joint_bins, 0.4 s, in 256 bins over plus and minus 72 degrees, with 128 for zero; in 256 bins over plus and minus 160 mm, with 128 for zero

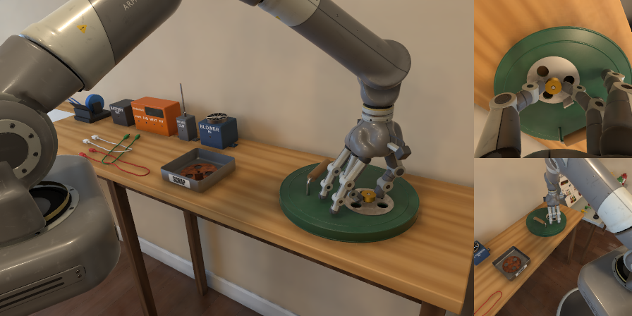R joints -20 56 -33 81 18 62 159, 703 -4 934, 0 0 -100, -95 30 0, 29, tips 0 -27 176, 30 95 176, 0 25 178, -30 95 176. Torso joints 850. Camera 146 -482 1379, 39 81 -44, 88 -47 -8

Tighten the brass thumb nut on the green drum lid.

139 123 146 128 110 122 64 60 128 125 128 128 133 126 128 131 128 128 132 126 128
